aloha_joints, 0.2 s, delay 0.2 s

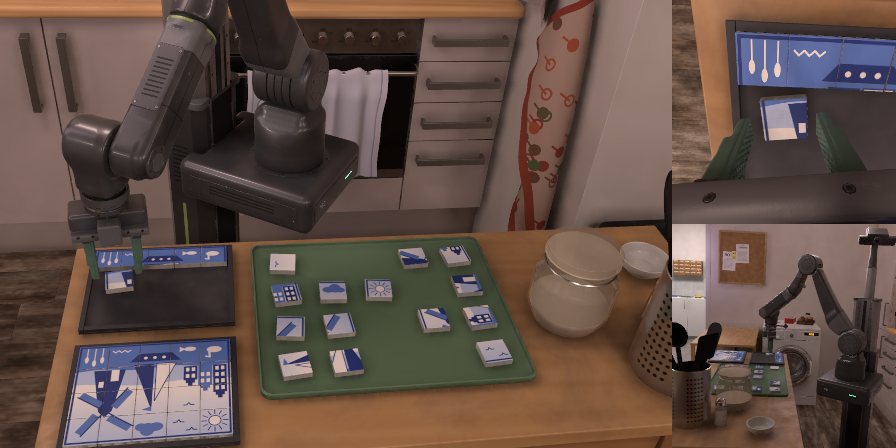R joints 88 41 87 0 52 -38, 12 -499 40, 0 0 -100, 77 64 0, 54. Torso joints 490. Base. Camera 659 -1194 825, -30 74 -60, 91 41 6
[1.535, 0.716, 1.526, -0.001, 0.899, -0.662, 0.49, 0.490, 0.000, 0.000, 0.000]

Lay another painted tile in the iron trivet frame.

[1.533, 0.739, 1.536, 0.000, 0.867, -0.654, 0.49, 0.490, 0.000, 0.000, 0.000]
